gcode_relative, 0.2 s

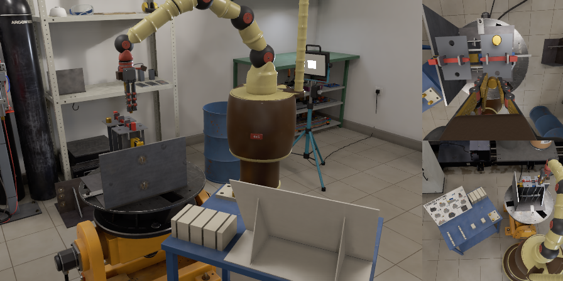R 450 -556 977, 0 1 -100, -69 -73 -1, 23. Base. Camera 2057 208 1439, -91 -22 -34, -23 97 -1

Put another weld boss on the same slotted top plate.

G91 G1 X-2.9 Y-12.3 Z-9.6 A0.0 B0.0 C0.0 S0.1
